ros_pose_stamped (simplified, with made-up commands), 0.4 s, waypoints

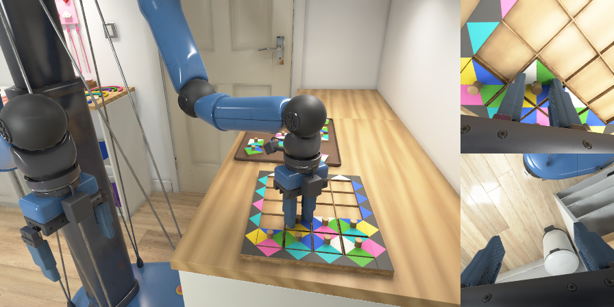R 258 -239 84, 0 0 -100, 0 100 0, 94. L 537 61 29, 0 0 -100, 61 79 0, 33. Base. Camera 672 -436 430, -46 77 -44, 87 48 -5
right_pose: {position: {x: 0.2584, y: -0.2394, z: 0.0838}, orientation: {x: 0.000, y: -1.000, z: 0.000, w: 0.000}}
right_gripper: {position: 0.0940}
left_pose: {position: {x: 0.5366, y: 0.0610, z: 0.0293}, orientation: {x: 0.324, y: 0.946, z: 0.001, w: 0.001}}
left_gripper: {position: 0.0329}
base: {forward: 0.0000, left: 0.0000, turn_left: 0.000}

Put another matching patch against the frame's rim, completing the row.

right_pose: {position: {x: 0.2584, y: -0.2393, z: 0.0839}, orientation: {x: 0.000, y: -1.000, z: 0.000, w: 0.000}}
left_pose: {position: {x: 0.5321, y: 0.0738, z: 0.0579}, orientation: {x: 0.324, y: 0.946, z: 0.001, w: 0.001}}
base: {forward: 0.0001, left: -0.0001, turn_left: 0.000}
